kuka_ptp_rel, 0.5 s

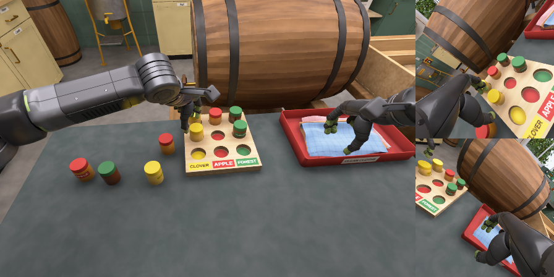R joints 89 83 -74 124 -107 69 -142, 435 -341 152, 0 0 -100, 100 9 0, 52, tips 14 13 124, 24 79 125, 7 80 125, -10 41 66, -22 40 59. L joints 92 25 -85 95 58 -71 54, 559 19 113, 0 0 -100, -94 34 0, 51, tips 15 -14 124, 24 -79 125, 6 -80 125, -10 -40 66, -21 -39 60. Torso joints 243. Base. Head -3 42. Camera 118 -6 511, 68 -4 -73, -5 -100 0

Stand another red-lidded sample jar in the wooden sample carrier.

R: PTP_REL {A1 -0.01, A2 0.04, A3 -0.01, A4 -0.11, A5 0.07, A6 -0.08, A7 -0.14}
R: GRIP(52.1)
L: PTP_REL {A1 -0.15, A2 9.76, A3 -0.13, A4 6.25, A5 1.76, A6 2.00, A7 -3.05}
